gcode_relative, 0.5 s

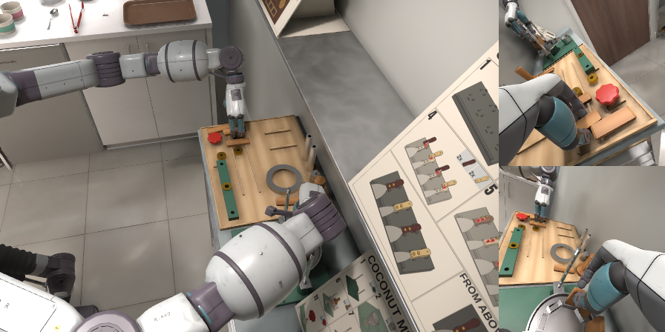R 904 -179 155, -7 14 -99, 52 85 8, 2, tips 21 41 153, 24 72 155, 9 56 79. L 823 315 33, 0 0 -100, 0 100 0, 23, tips 21 -36 154, 30 -81 154, 6 -79 155. Base. Camera 633 -705 1027, 16 63 -76, 98 -22 2

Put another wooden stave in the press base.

T1 G91 G1 X-55.5 Y-17.3 Z38.1 A-1.8 B-1.1 C-16.4 S13.7
T1 M100 (thumb) 1.0 -4.3 0.0
T1 M100 (index) -0.2 7.0 0.0
T1 M100 (middle) 0.0 -0.4 11.4
T2 G91 G1 X-12.9 Y-29.8 Z42.2 A-0.1 B-5.9 C0.0 S6.5
T2 M100 (thumb) 1.3 -6.8 -1.0
T2 M100 (index) 0.5 4.8 -1.2
T2 M100 (middle) 0.0 2.7 -0.4
